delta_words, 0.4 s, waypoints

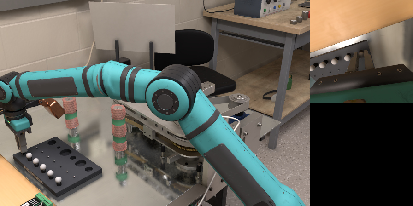R -454 681 1030, 0 100 -1, -64 1 77, 17. Base. Camera 730, 0 45 90, 100 0 0

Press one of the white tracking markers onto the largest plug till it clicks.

R right 18 up 147 away 20 close 16 B500500500
